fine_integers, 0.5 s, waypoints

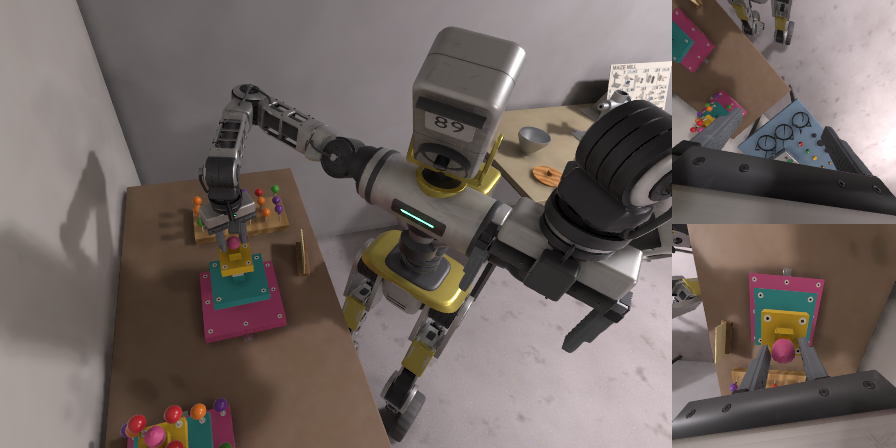R 294 -353 257, 0 0 -100, 95 -31 0, 40. L 345 209 606, 0 0 -100, 0 100 0, 110. Base. Camera 676 163 962, -60 -37 -71, -60 80 9
29446,-35325,25695,-25405,-18427,47,3960,34477,20930,60594,13,-31415,27,11000,0,0,0

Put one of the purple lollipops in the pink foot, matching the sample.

29465,-35455,27728,-25446,-18378,120,3942,34516,20915,60608,13,-31413,27,11000,2,-2,0
